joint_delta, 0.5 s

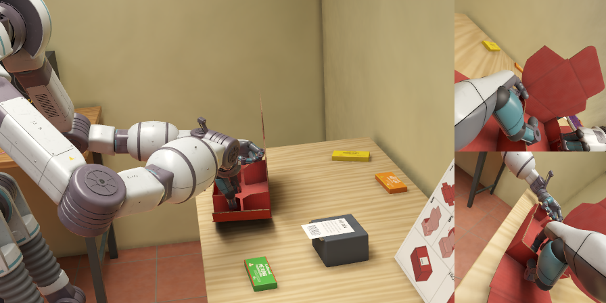R joints 56 32 -71 95 67 -50 -38, 608 41 43, 18 1 -98, 5 100 2, 0, tips 24 44 133, 29 65 134, 9 56 78. L joints 13 29 -2 81 116 -48 -5, 646 270 84, 12 -99 -11, -99 -12 4, 33, tips 25 -21 136, 24 -95 138, 9 -54 93. Torso joints 557. Base. Camera 641 -1610 823, -2 94 -35, 100 -1 -8

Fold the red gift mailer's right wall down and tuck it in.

R537548543549594450482516t500487501i497516501m500501508 L501493502489504494489502t493500500i497497500m500500500 B500500500
